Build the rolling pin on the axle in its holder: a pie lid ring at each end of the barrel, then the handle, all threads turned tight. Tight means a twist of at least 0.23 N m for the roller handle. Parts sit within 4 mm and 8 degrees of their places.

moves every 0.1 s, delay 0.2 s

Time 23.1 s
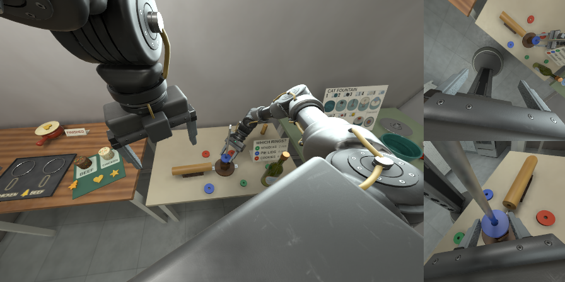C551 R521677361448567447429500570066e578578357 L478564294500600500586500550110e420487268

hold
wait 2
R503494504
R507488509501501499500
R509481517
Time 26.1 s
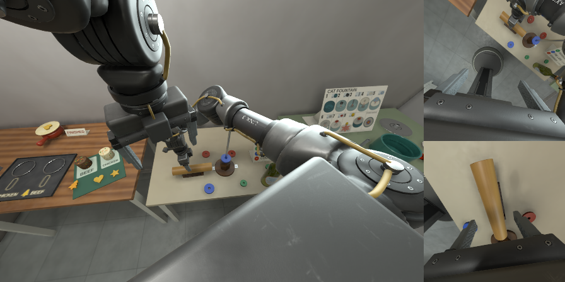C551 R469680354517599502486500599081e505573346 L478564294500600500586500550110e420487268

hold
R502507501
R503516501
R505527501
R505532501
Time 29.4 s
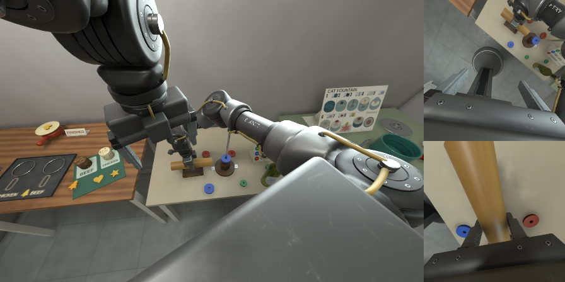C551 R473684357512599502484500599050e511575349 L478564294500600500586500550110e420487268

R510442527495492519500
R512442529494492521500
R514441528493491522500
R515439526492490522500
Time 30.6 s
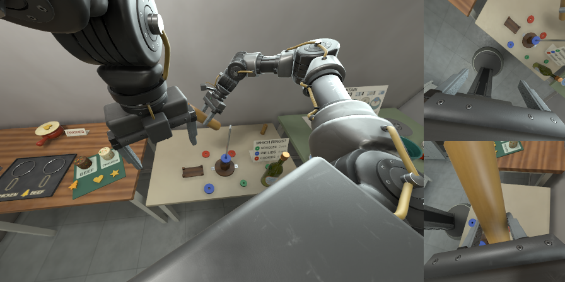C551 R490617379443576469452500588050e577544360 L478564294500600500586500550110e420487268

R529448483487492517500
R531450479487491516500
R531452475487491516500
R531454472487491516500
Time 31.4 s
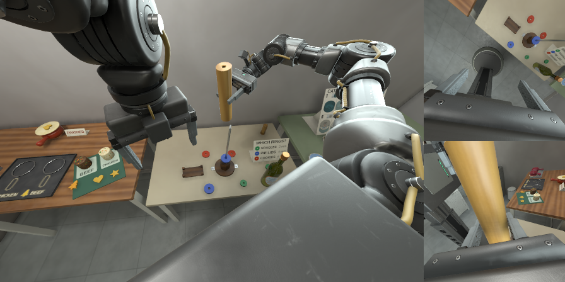C551 R513578366429531437433499575050e602543350 L478564294500600500586500550110e420487268

R507505492
R504508496497499502500
R501507498
hold
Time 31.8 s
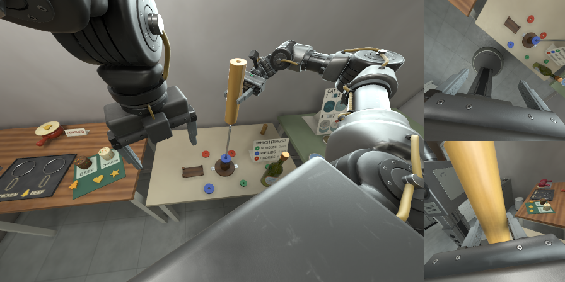C551 R519576360430519431429500571050e607547347 L478564294500600500586500550110e420487268

hold
hold
hold
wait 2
R499498499
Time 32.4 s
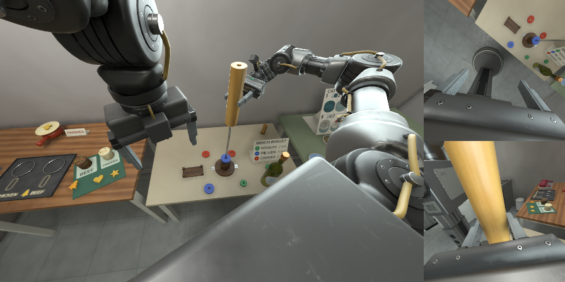C551 R519578360430517430429500571050e607548347 L478564294500600500586500550110e420487268

hold
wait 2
R501506499
R501512499
R501516500
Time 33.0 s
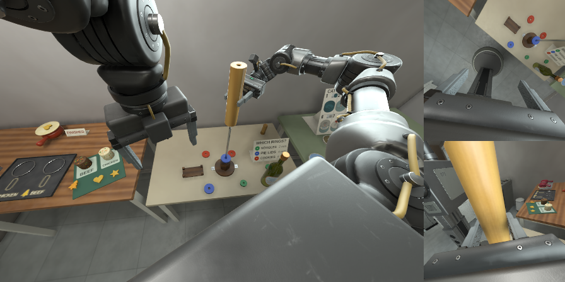C551 R519577360430517430429500571050e607548347 L478564294500600500586500550110e420487268

R500516500
R500516500
R499517499
R500523499
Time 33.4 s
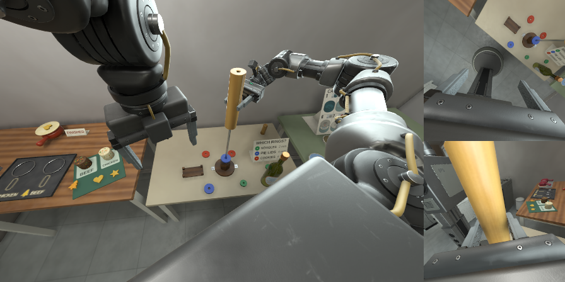C551 R519583360430517430429500571050e606550348 L478564294500600500586500550110e420487268

R500531499
R500543499
R499551500
R500557500
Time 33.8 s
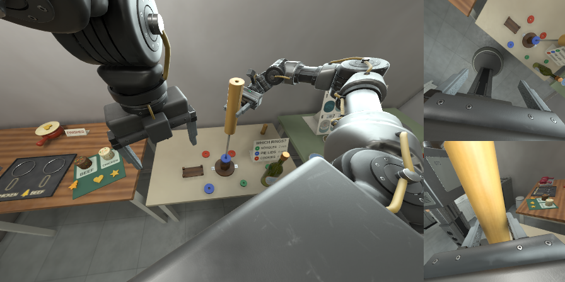C551 R519592360430517430429500571050e605552349 L478564294500600500586500550110e420487268

R500558500
R500558499
R500559499
R499556499
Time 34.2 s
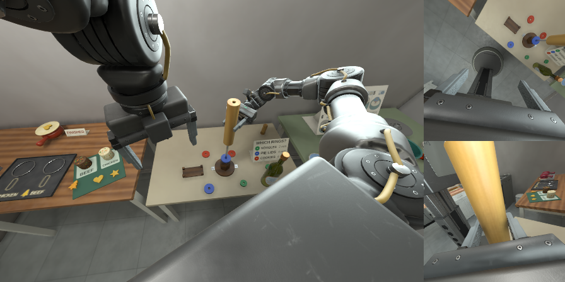C551 R519613360430517430429500571050e598560352 L478564294500600500586500550110e420487268

R499553499
R499543499
R500534499
R500523499
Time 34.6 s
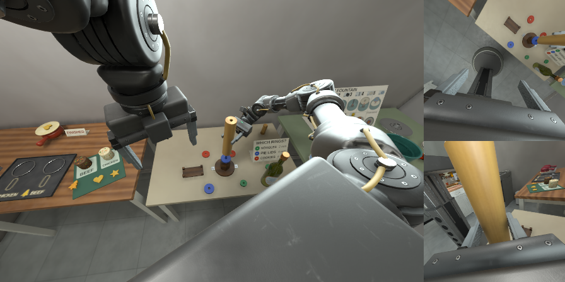C551 R519636360431517430429500571050e589573354 L478564294500600500586500550110e420487268

R500516499501500500528
R500508500
hold
hold
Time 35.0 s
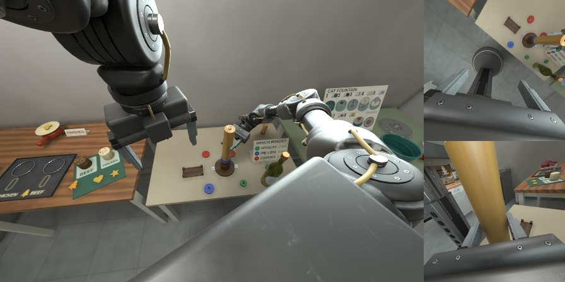C551 R519647360430517430429500571050e584580354 L478564294500600500586500550110e420487268

hold
hold
hold
hold
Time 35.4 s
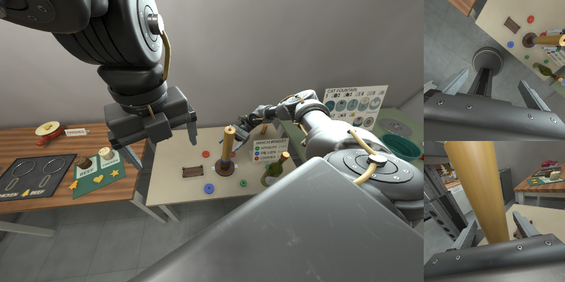C551 R519647360430517430429499571078e584581354 L478564294500600500586500550110e420487268

R505497505
R511494511500500499500
R517489517501501498500
R519484520502501498500
R519477519503502497500
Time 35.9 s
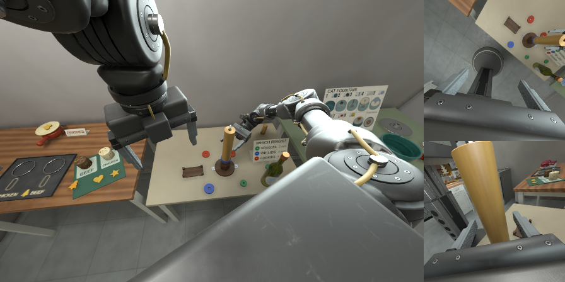C551 R522646363430518430429500571078e584580354 L478564294500600500586500550110e420487268

R516471516504502496500
R512465513505503495500
R509460510506504494500
R505455506507505492500
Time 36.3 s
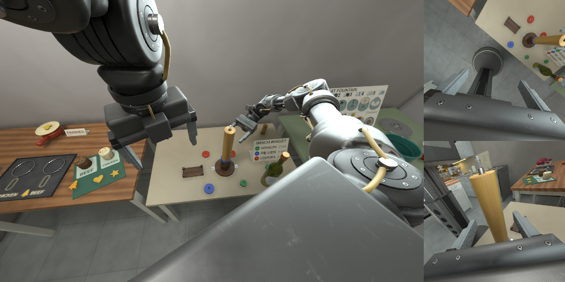C551 R529637370430524433431500573078e587572355 L478564294500600500586500550110e420487268

R502450504507505491500
R499447501507505491500
R497446499508505491500
R495449496508505490500e524466484
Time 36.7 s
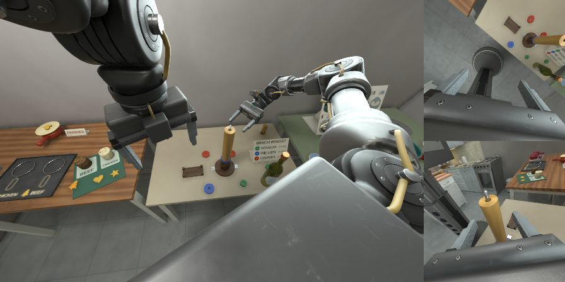C551 R531619372429538441436500577078e598554353 L478564294500600500586500550110e420487268

R493452494507505490500e521476485
R491458491507505490500
R489462489507505490500
R486466486506505490500
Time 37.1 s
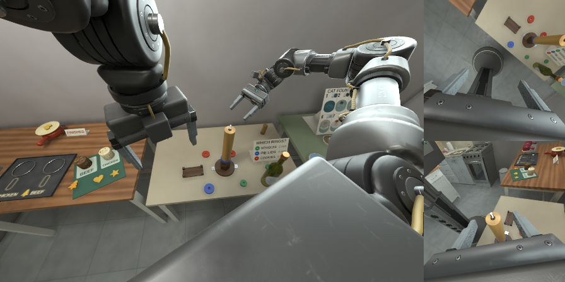C551 R529600371430553451443500582078e607540346 L478564294500600500586500550110e420487268

R484470484506505490500
R481476481506505490500
R479480479506505490500
R477485476505505491500
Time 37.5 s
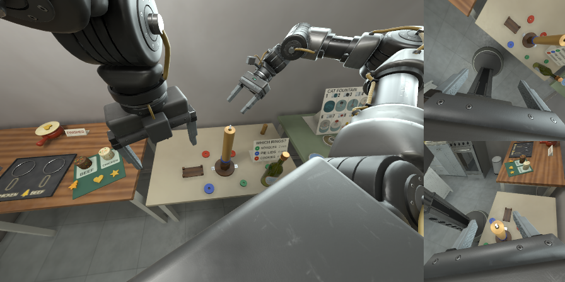C551 R523587365435566461449500586078e612534342 L478564294500600500586500550110e420487268

R476489474505505491507
R475495473504504491500
R474499473504504492500e483482506
R475505474504504492500
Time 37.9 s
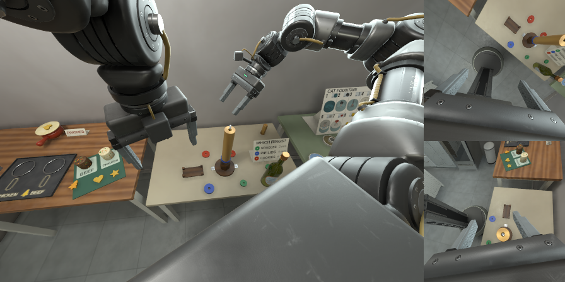C551 R514582356442576471455500589079e611529342 L478564294500600500586500550110e420487268

R477509474504505491500
R479515476504505491500
R481519479504504491500
R483524482504504490500
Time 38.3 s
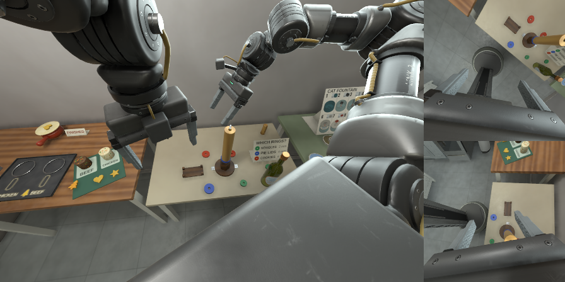C551 R505584346450584479460500592085e603522345 L478564294500600500586500550110e420487268

R485529483504505489500
R486534484504506489500e454490514
R488538485504506489500e449492513
R490542486504506488500e445499514
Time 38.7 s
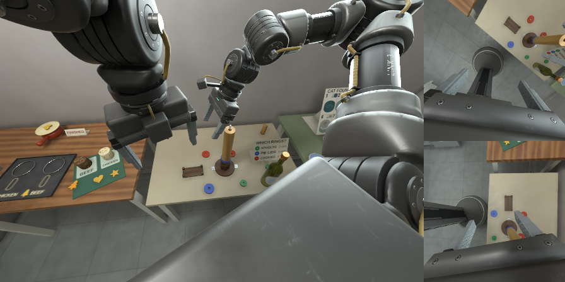C551 R498594339461591486466500594085e589518350 L478564294500600500586500550110e420487268

R491545488504506488500e441507514
R493550490503506487500e438514513
R494555492503506487500e436520511
R496560494503506486500
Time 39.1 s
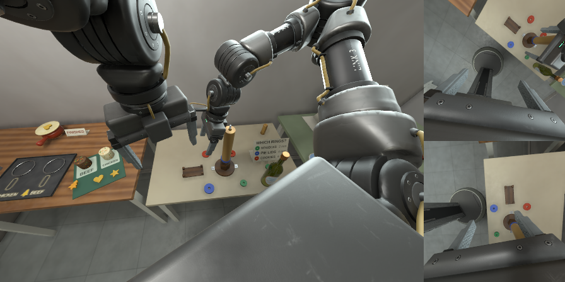C551 R494610334476597494474500597085e567517356 L478564294500600500586500550110e420487268

R497563494503506486500
R499566494503507485500
R499568495503507485500
R500569495503507485500e449562494
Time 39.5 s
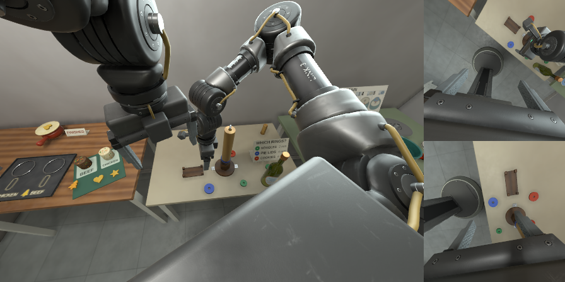C551 R493634331494600498482501598085e543528359 L478564294500600500586500550110e420487268

R499568495502507486500e458566490
R501567494502507486500e467570487
R501566495501506486500e470567482
R502557495501505488500e474555480
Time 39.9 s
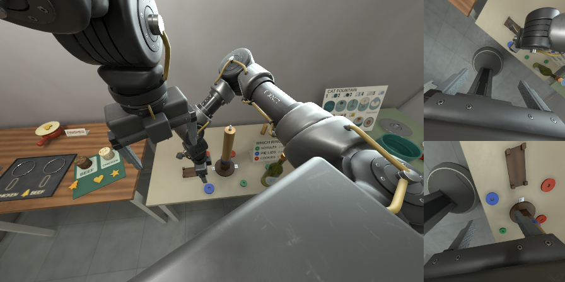C551 R493661329514599501492501600085e522551357 L478564294500600500586500550110e420487268

R502547496501504491500e479541481
R502533498501503495500
R502522499
R501510500500500499500
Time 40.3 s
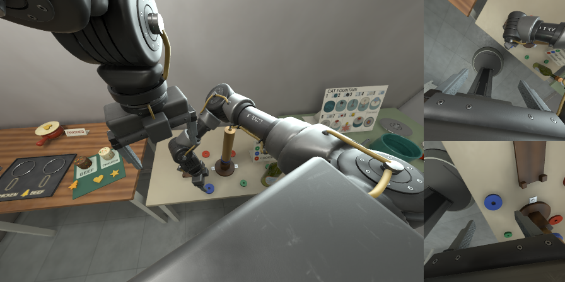C551 R493683327530596500499500600085e512573350 L478564294500600500586500550110e420487268

R501504500
R500500500
hold
hold
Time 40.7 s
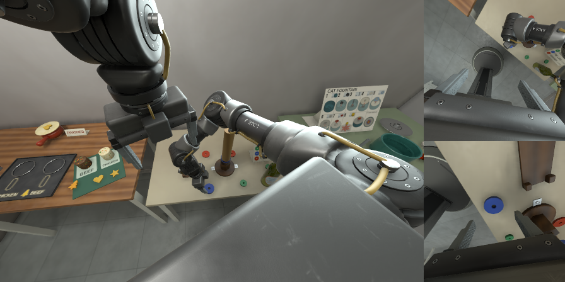C551 R494687327531595500499500600085e510578348 L478564294500600500586500550110e420487268

R502507500e504509499
R505515500e509519498
R509526500
R511532500e511529494
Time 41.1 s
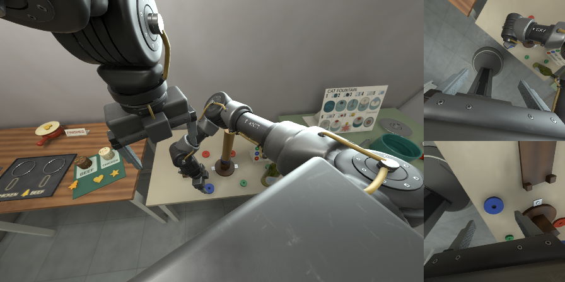C551 R494688327531595500499500600085e510579348 L478564294500600500586500550110e420487268

R510532499e512530493
R509527499e511525494
R506519500
R505513500
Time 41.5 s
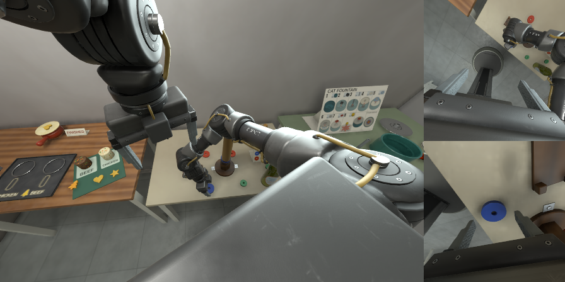C551 R498700327531595500499501600085e515590345 L478564294500600500586500550110e420487268

R502507500
hold
hold
R500499500500500500460
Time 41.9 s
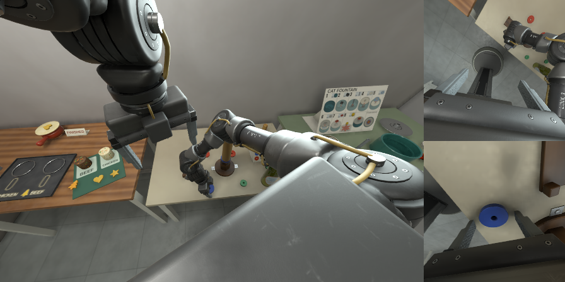C551 R500704327531595500499500600085e516594344 L478564294500600500586500550110e420487268

R500499500500500500460
R500499500500500500460
R500500500500500500460
R500500500500500500460
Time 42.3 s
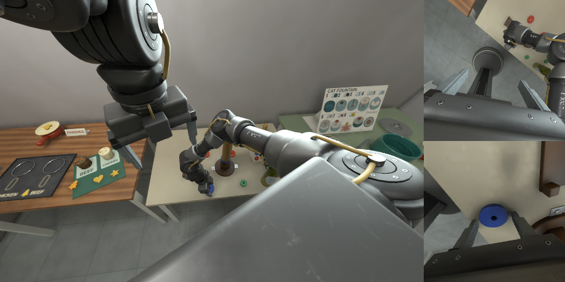C551 R500704327531595500499500600065e516594344 L478564294500600500586500550110e420487268

R500500500500501500490
R500500500500501500490
R500500500500500500490
hold
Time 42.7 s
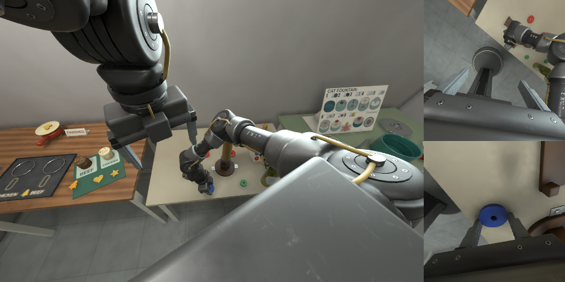C551 R499704327531595500500500600056e516594344 L478564294500600500586500550110e420487268

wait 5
R501501500
hold
hold
R500493500500501500500
R500483500500502500500
R500469500500505500500
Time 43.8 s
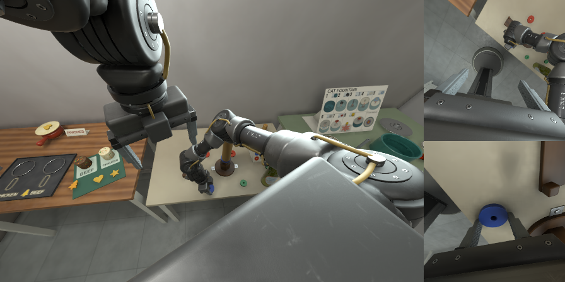C551 R500704327531595500500500600056e516594344 L478564294500600500586500550110e420487268

R500458499500508500500
R500447499500514500500
R499439499500520500500e511454521
R500433498500526499500e509445520
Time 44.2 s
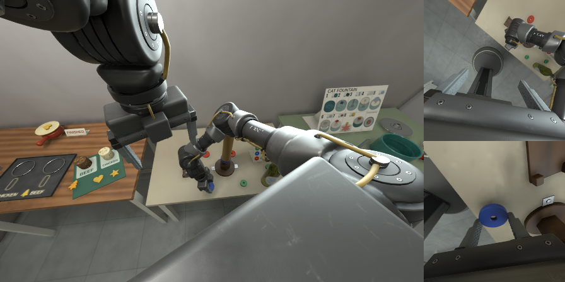C551 R500694327531595498506500600056e519588348 L478564294500600500586500550110e420487268

R500431498500529499500e511441518
R500431498499532499500e518441516
R501431500499533500500e525439514 Le500499501
R502430502499534500500e533443511
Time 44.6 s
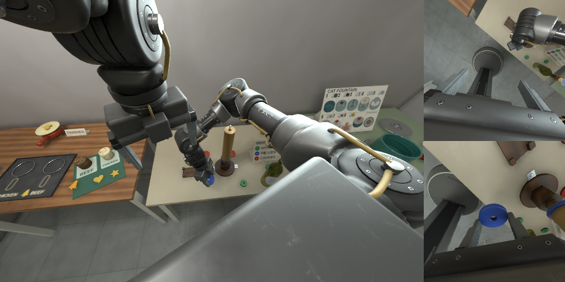C551 R499670327528595490536499593056e523569356 L478564294500600500586500550110e420487268

R504431504499533499500e539451509 Le500502498
R504431507499533499500e542455505
R505433508499533499500e543450500
R505435511499532500500e543450496
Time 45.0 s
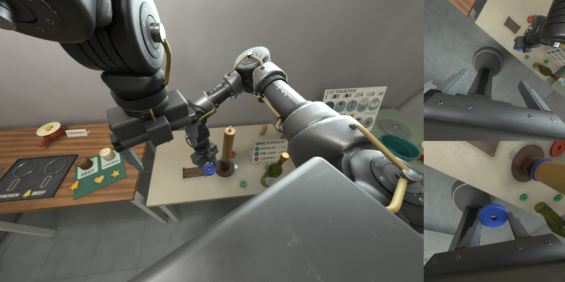C551 R500644327521595478572500569056e535548361 L478566294500600500586500550110e420488269

R507442511499529500500e542459494
R508449513500527500500
R509456515500525500500
R511462519500524499500e536482492
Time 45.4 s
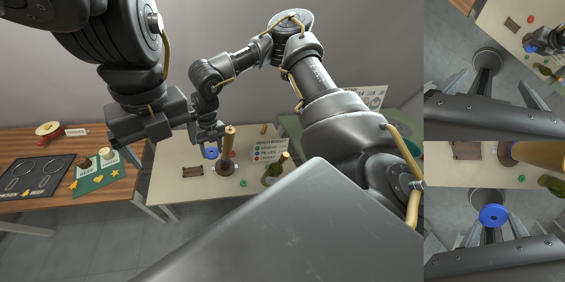C551 R502618331510595471594500533056e553529360 L478564294500600500586500550110e420487268

R512467521499524500500e533478488
R514475522500522500500e533483489
R515481523500521500500e530491491
R517489527500520499500e528499494
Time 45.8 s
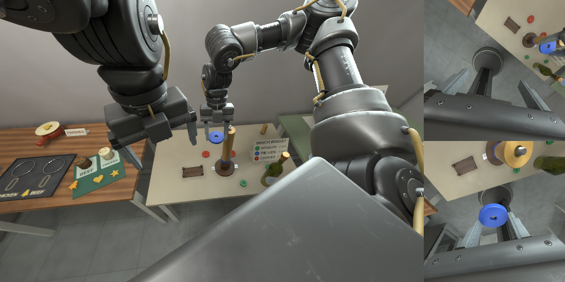C551 R506602338500595469600500500056e567520357 L478564294500600500586500550110e420487268

R519495530500519500500
R520502533500519500500
R521507533500519500500
R518513528500516499500
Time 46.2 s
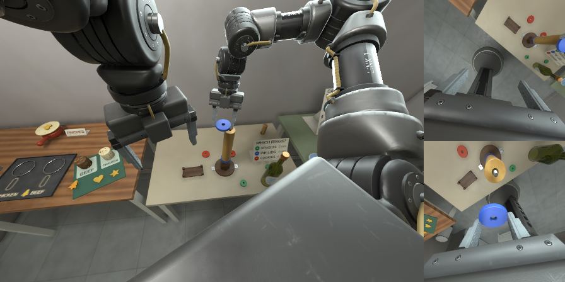C551 R513597348491595470596500473056e578519354 L478564294500600500586500550110e420487268

R513516520501511499500
R507518511501506500500
R503516505501503500500
R501510501500501500500
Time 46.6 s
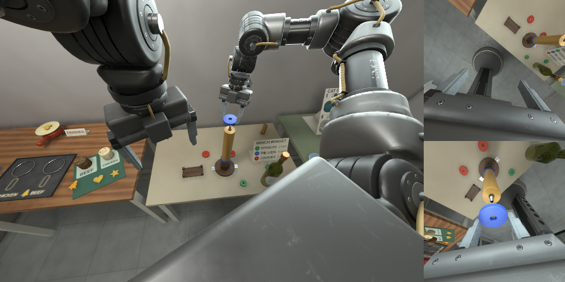C551 R520601359486595472588500453056e585524353 L477564294500600500586500550110e420487268

hold
hold
hold
hold
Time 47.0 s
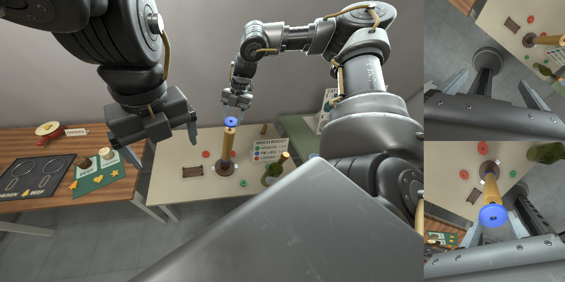C551 R521606361485595473587500450056e587526354 L478564294500600500586500550110e420487268

R500505500
R500510501
R500514501
R500514500
R500513500
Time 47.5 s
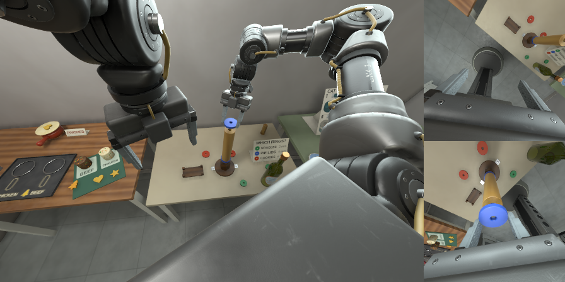C551 R521608361485595473587500450056e587527354 L478564294500600500586500550110e420487268

R500512499
R500511500e499503501
R500511500500500500528
R500507500
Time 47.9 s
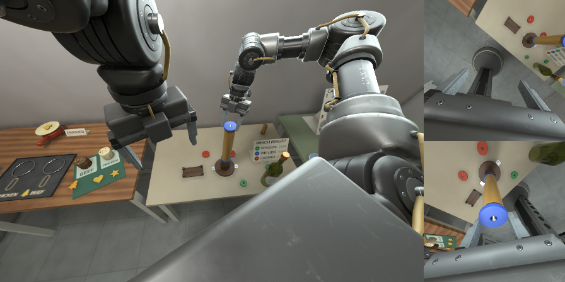C551 R521613361485595473587500450056e586530355 L478564294500600500586500550110e420487268

hold
hold
hold
hold
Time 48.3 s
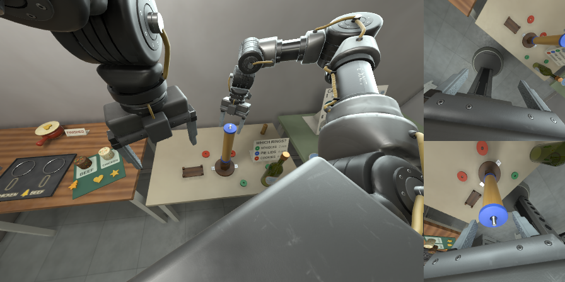C551 R521616361485595473587500450083e586531355 L478564294500600500586500550110e420487268

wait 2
R500494501
R501487503
R503479506
R504475507
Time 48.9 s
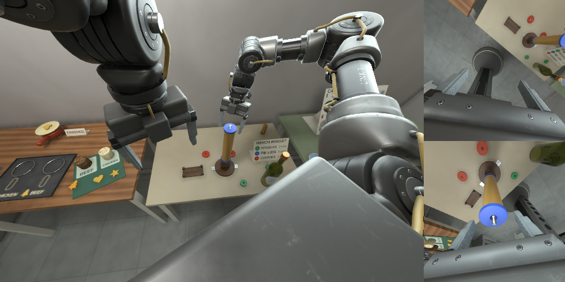C551 R521614361485595473587500450084e586531355 L478564294500600500586500550110e420487268

R504476507
R503481506
R503488506
R503494505
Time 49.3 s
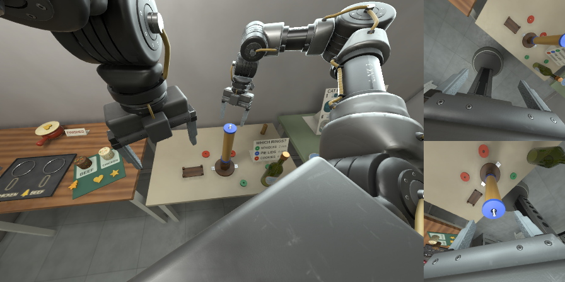C551 R522605364485595473587500450084e587527354 L478564294500600500586500550110e420487268

R502498503
R501499501
hold
hold
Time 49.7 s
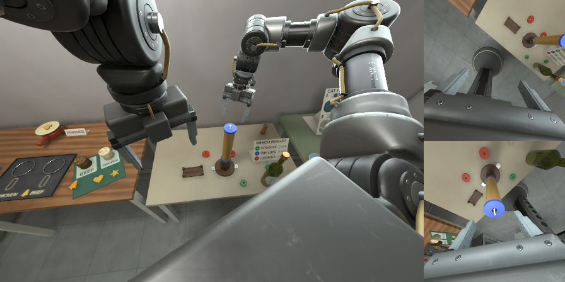C551 R523603365485595473587500450084e587525353 L478564294500600500586500550110e420487268

hold
B504500497
B515500487
B530499473
B544498460
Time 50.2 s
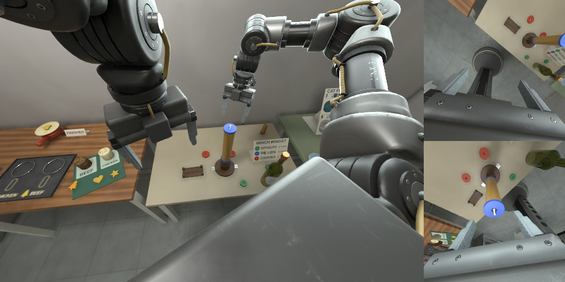C551 R523603366485595473587500450084e586525354 L477564294500600500586500550110e420487268

R500504506 B554498454
B559498451
B556498452
B548498456
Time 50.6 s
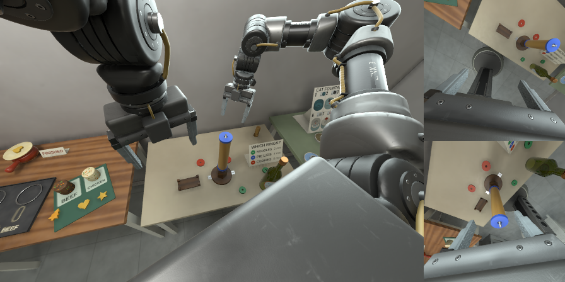C551 R524603365485595473587500450084e586525352 L478564294500600500586500550110e421487264

L503498495 B537499466
R502497496 B523499480
hold
R498498497
